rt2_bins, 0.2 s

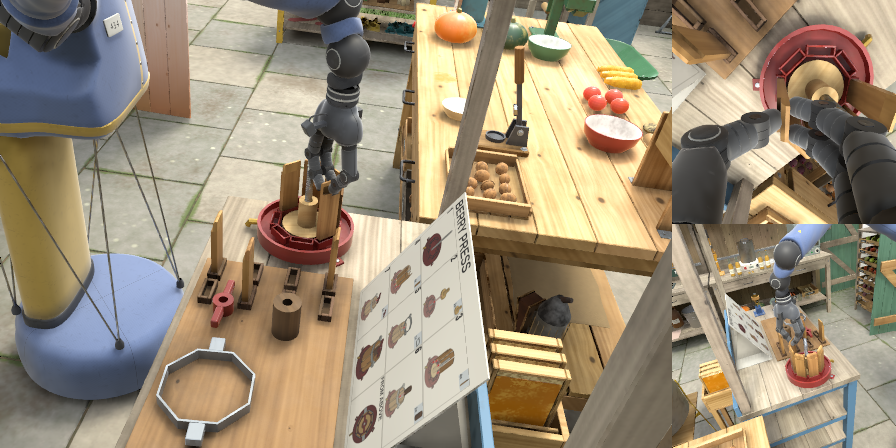R 718 -455 1035, -2 3 -100, -66 75 3, 3, tips 0 -12 176, 15 12 178, -15 14 178. Base. Camera 729 -1518 1689, 1 82 -58, 99 6 10

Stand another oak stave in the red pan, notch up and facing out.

0 128 127 121 128 128 128 255 128 128 128 128 128 128 128 128 128 128 128 128
